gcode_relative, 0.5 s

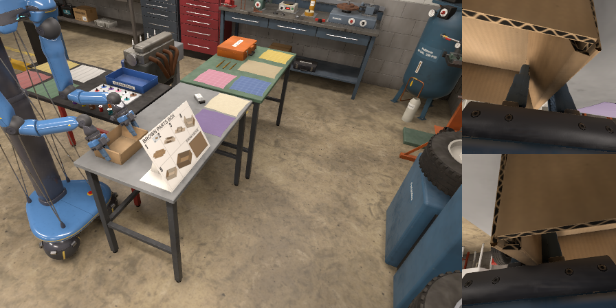R 520 17 26, 53 0 -85, -3 100 -1, 13. L 516 249 46, 55 0 -84, -3 100 -2, 30. Base. Camera 1579 -882 1093, -29 72 -62, 91 42 6

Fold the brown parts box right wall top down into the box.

T1 G91 G1 X0.0 Y0.0 Z0.0 A0.0 B0.0 C0.0 S8.9
T2 G91 G1 X-0.2 Y5.7 Z-8.0 A1.1 B0.0 C0.4 S23.8
